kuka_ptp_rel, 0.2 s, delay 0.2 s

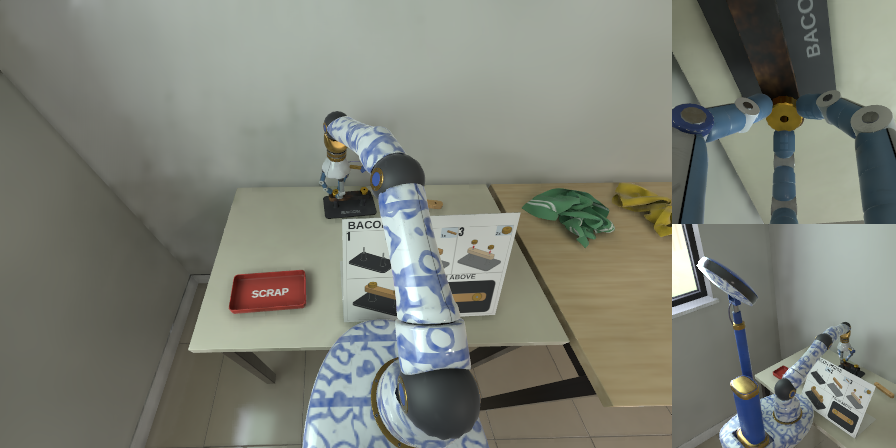R joints -4 62 22 50 -20 71 -119, 672 140 945, 0 1 -100, -77 63 0, 22, tips 0 -19 145, 16 10 145, -16 10 145. Torso joints 577. Base. Head -1 52. Camera 16 150 1595, 62 -1 -79, -1 -100 0

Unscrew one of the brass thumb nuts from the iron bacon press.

PTP_REL {A1 1.22, A2 0.62, A3 3.41, A4 0.00, A5 -3.36, A6 0.47, A7 -19.76}
GRIP(6.7)
